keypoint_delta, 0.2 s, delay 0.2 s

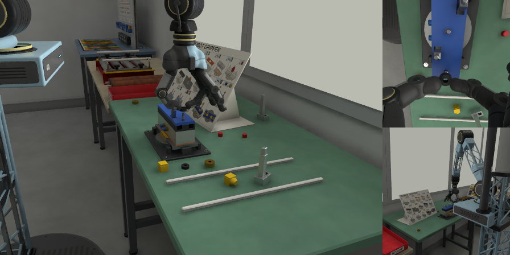R -18 280 870, -1 100 0, 93 1 36, 13, tips 0 -20 158, 30 107 170, 0 16 160, -30 107 170. Base. Camera 423, 0 36 93, 100 -1 0

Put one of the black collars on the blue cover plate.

R498504499519501503495500494t500503499i500499500m500495498r500499500 B500500500
